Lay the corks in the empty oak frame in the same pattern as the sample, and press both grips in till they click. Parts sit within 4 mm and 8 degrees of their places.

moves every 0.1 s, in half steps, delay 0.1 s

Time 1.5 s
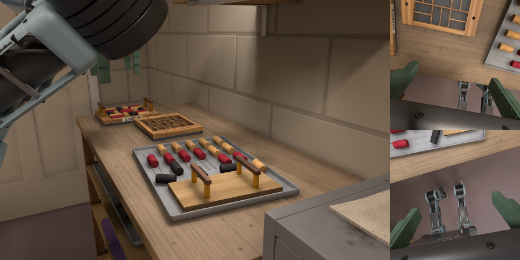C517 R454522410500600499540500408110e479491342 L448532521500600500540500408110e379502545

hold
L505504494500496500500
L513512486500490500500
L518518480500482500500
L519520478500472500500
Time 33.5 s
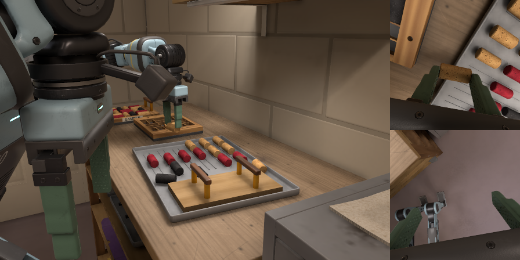C517 R472547324499600500502500400110e423521274 L481573504500600500566500425048e421522553

L486498554500462500500e458506517
L487498552500462500500e463506513
L487500552502462501500e466512513
L487500552502462501500e467514511
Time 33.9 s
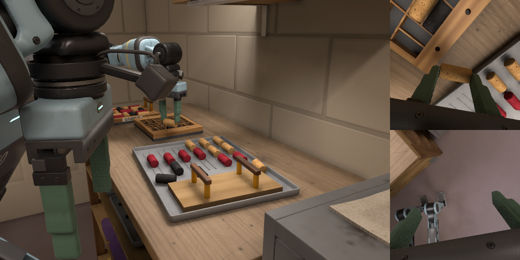C517 R472547324499600500502500400110e423521274 L478572516500600500585500447048e412524556

L487500552500462500500
L487500552500462500500
L487500552500462500500
L486500554500460500500
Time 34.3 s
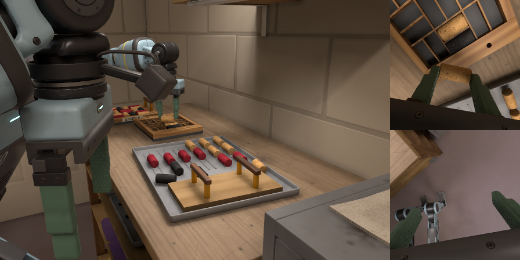C517 R472547324499600500502500400110e423522274 L475572527500600500597500474048e405527558

L486500554500462500500
L487500552502462501500
L489500553502462501500
L487502552501462498500
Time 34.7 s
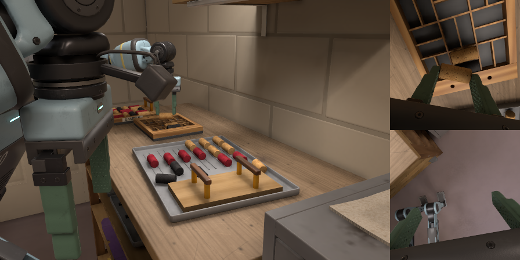C517 R472547324499600500502500400110e423522274 L472572537500600500600500500048e400529559

L486502554501462498500
L486502554500462500500
L487502552500462500500
L488504551502466501500
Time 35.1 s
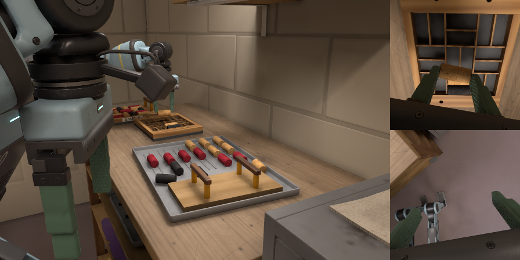C517 R472547324499600500502500400110e423522274 L469573550500600500595500531048e394532560

L488506548502472501500
L490508537500484500500
L495510528
L498508516500498500500
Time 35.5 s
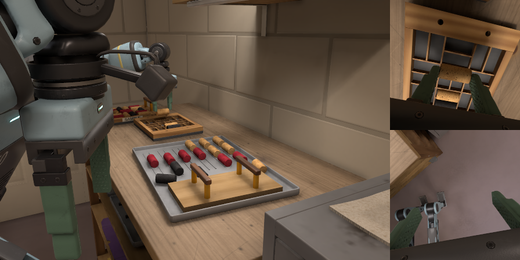C517 R472547324499600500502500400110e423522274 L467574558500600500590500544048e392533560

L498504506
hold
hold
L500510497
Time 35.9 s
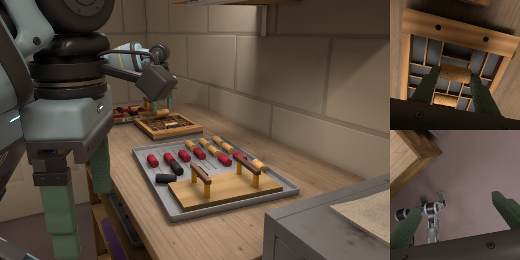C517 R472547324499600500502500400110e423522274 L467575559500600500589500545048e391533560

L500522497
L498530499
L500530500
L500526500
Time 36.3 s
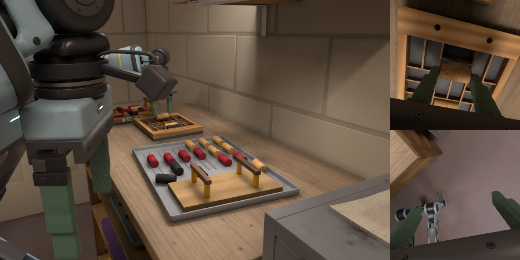C517 R472547324499600500502500400110e423522274 L467580559500600500590500544048e390533560

L500520500
L498512499
hold
L500500500
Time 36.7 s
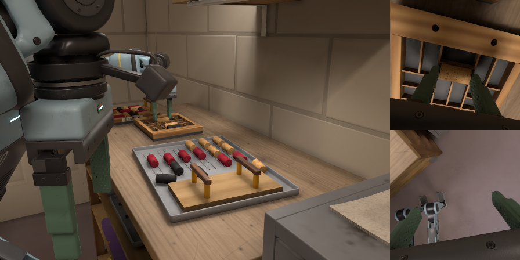C517 R472547324499600500502500400110e423522274 L467583559500600500590500544048e390534560

hold
L500500500500500500512
hold
hold
hold
